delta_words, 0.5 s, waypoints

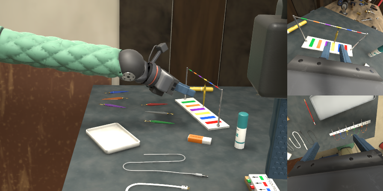R 102 138 173, 0 100 0, -7 0 -100, 110. L 143 368 1028, 85 44 29, 33 1 -95, 29. Camera 457, 1 35 94, 100 -2 0

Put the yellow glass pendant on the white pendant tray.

R left 1 tipaway 0 L right 4 down 2 tipright 1
